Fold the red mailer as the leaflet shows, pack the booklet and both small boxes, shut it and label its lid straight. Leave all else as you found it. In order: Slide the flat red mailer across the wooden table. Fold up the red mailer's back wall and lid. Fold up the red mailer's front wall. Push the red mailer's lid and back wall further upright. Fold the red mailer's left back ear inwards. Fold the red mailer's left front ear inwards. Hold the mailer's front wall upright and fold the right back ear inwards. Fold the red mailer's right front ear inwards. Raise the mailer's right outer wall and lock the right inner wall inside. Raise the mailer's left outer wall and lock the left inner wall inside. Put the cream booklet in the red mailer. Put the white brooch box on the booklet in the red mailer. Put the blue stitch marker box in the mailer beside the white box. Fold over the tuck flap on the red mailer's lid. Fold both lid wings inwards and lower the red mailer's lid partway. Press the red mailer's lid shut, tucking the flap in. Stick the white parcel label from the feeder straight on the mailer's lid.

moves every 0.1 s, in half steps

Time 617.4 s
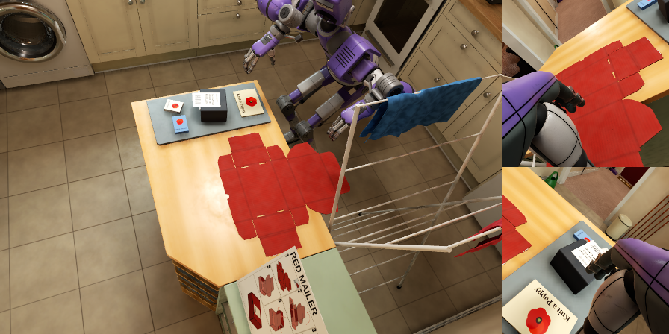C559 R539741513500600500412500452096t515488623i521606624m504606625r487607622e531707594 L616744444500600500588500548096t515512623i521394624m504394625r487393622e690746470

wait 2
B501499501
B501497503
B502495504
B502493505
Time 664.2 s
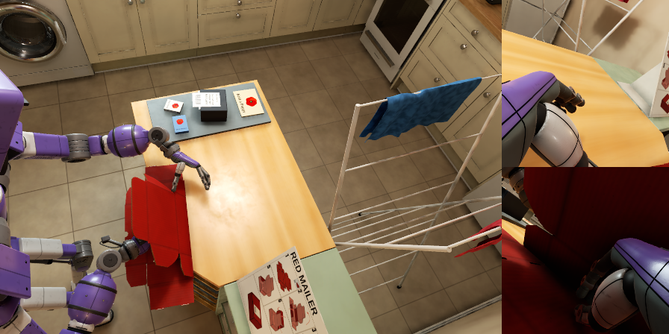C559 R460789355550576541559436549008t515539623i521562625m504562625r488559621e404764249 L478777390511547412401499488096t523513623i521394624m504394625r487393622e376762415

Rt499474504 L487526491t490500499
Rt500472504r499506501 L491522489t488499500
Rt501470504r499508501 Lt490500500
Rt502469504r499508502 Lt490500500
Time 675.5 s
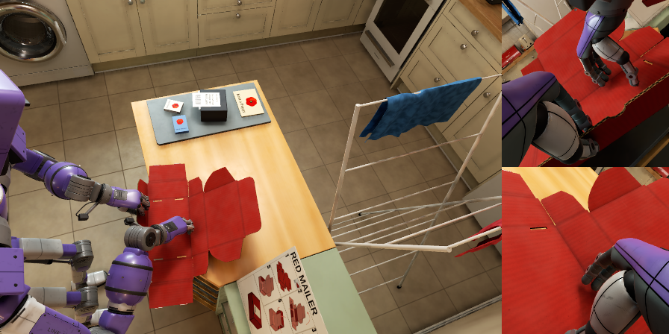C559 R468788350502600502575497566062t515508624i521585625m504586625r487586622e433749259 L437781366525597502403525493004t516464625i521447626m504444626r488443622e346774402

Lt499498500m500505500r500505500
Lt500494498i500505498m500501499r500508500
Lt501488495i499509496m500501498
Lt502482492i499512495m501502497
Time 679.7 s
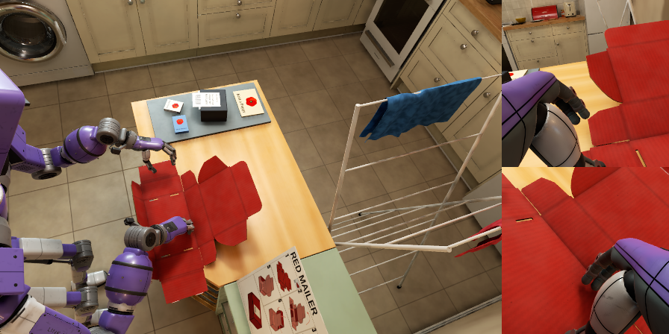C559 R468788350502600502575497566062t515508624i521585625m504586625r487586622e433749259 L453772410537585462412519456057t515489624i521417625m504417625r487416621e350773404

L556532591469492489500
L567534582469494491500
L583534564471494491500
L596534545469494491500
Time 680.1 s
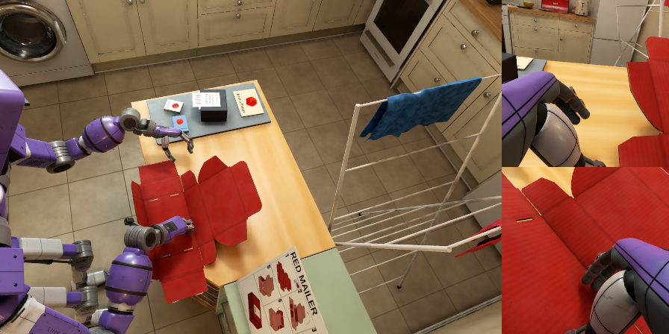C559 R468788350502600502575497566062t515508624i521585625m504586625r487586622e433749259 L469778426545570445415513448057t515489624i521417625m504417625r487416621e360770410

L596530529473494492500
L580526521478494494500
L551518513486496497500
L522510504
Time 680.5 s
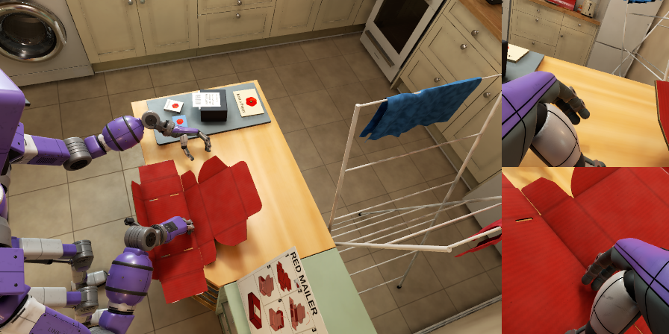C559 R468788350502600502575497566062t515508624i521585625m504586625r487586622e433749259 L484781430549559436417508445057t515489624i521417625m504417625r487416621e376764411

hold
hold
hold
hold
hold
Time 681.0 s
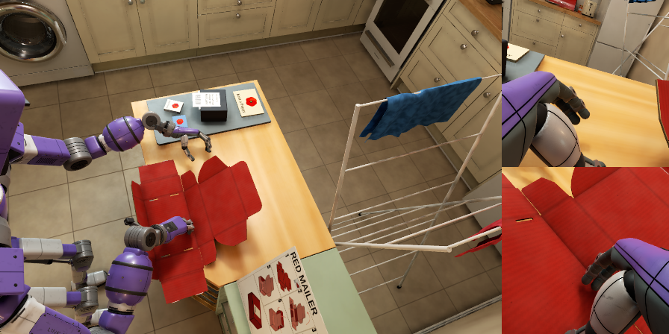C559 R468788350502600502575497566062t515508624i521585625m504586625r487586622e433749259 L484782430549560437417509444057t515489624i521417625m504417625r487416621e376764410

L502502500
hold
hold
hold
R491498507500498500500t500505501i500496500m500496500r500496500 L533508469488506495500t500504500i500496500m500496500r500496500
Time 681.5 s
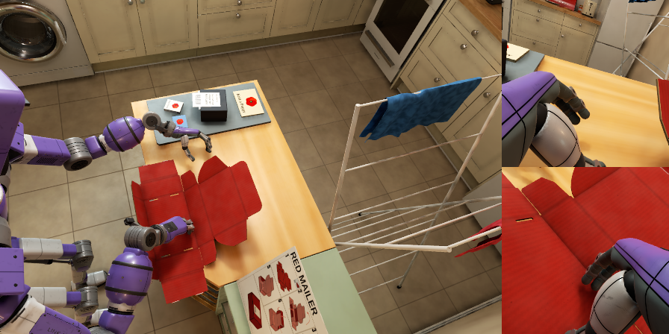C559 R468788350502600502575497566062t515508624i521585625m504586625r487586622e433749259 L484782430549560437417509444057t515489624i521417625m504417625r487416621e376764410

R483496515500496498500t500511501i500491500m500490500r500491500 L566514438479512490500t500509500i500490500m500491500r500491500
R482496518502496498500t500513500i500488500m500488500r500488500 L573514430479514490500t500514500i500485500m500486500r500487500e564474484
R482496516502498498500t500511500i500488500m500488500r500488500e503502508 L560510439485510491500t500516500i500484500m500483501r500487500e553472487
R478494518502496498500t500510500i500488500m500488500r500488500 L541506451490506495500t500515498m500485500r500488500
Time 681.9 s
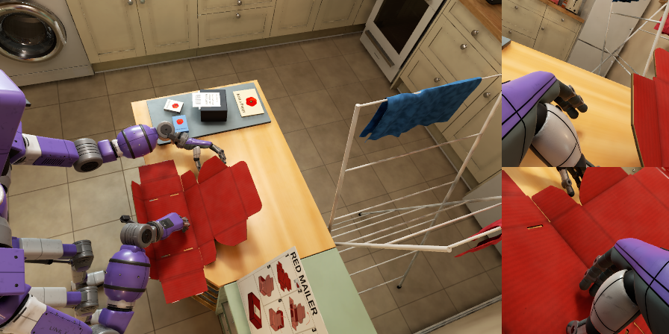C559 R464787353503600503574496568038t515520624i521574625m504574625r487575622e433750261 L497785416546547425413507451085t515503625i521402626m504403625r487404622e389759407

R480496516t500509500i500488500m500488500r500488500 L530500459494504497500i500493499
R487512511t499509500i500494500m500494500r500495500 L521500464496502498500t500504499i500496499r500493500
R493522505t499504500i500496500m500496500r500495500 L522500462496502498500
R498528502t500500499 L521500464496502498500
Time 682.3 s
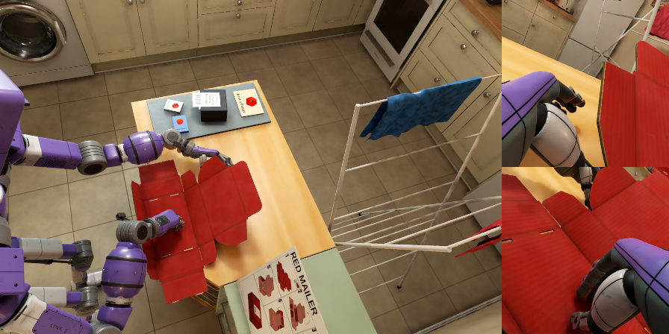C559 R461789356504600503573495569019t515530625i521564626m504564626r487565622e432752263 L503784407545543422412507453096t515512623i521395624m504394625r487394622e393757403

R498526504t501506498i500495499m500496499 L519496464496504500500
R498526502t502513496i500492497m500495498 L505482468494516501500
Rt503520494i500489496m500494497 L491470471492530503500
Rt504522493i499490496m500495498 L480464474493536505500
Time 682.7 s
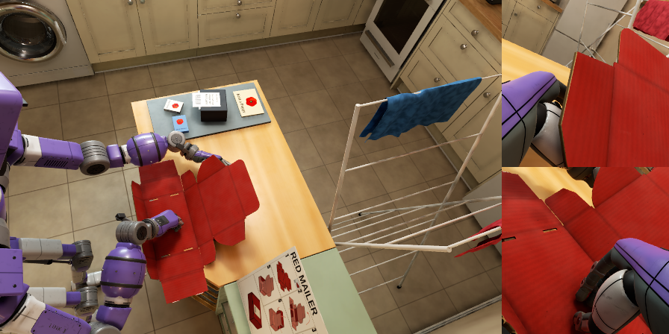C559 R461790356504600503572495569008t513534622i521556623m504559624r487563622e432752263 L504780399535539415407505463096t515512623i521394624m504394625r487393622e397754403

L472468473497536508500
Rt502504499i500500501m500500501 L464470473503530506500
R500516496500500498500t502498502i500504502m500504502 L458472472510524505500
R500514496505500494500t501496502i500505502 L454482476512516505500
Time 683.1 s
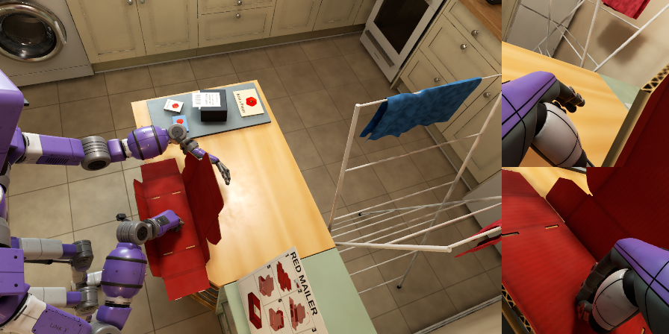C559 R461791357505600504572494569000t515544620i521552622m504555622r487563622e432753263 L495774393514542411401501485096t514511623i521394624m504394625r487393622e396754405

R498514496509502491500t501494503i500506502m500505502 L451490482510508503500t501502499e448534517
R497514494514504483500t501493503i500506502m500504502 L455502484e446532517
R495512491520506474500t500491504 L461510488502502500500t502504499
R495510491525506470500i500503501m500502501 L471514491
